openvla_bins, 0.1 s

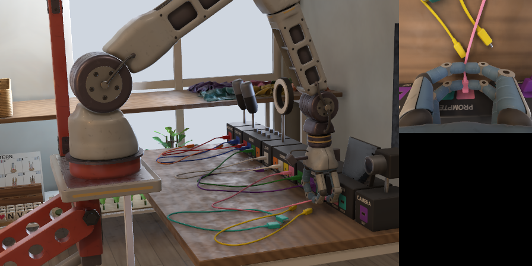R 308 176 1620, 6 97 21, -28 -19 94, 0, tips 19 -7 129, 18 6 128, -18 11 130, -18 -11 130. Base. Camera 527, -3 -98 -20

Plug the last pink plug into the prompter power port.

124 128 127 128 128 128 0 128 128 128 128 128 128 128 128 128 128 128 128 128 128 128
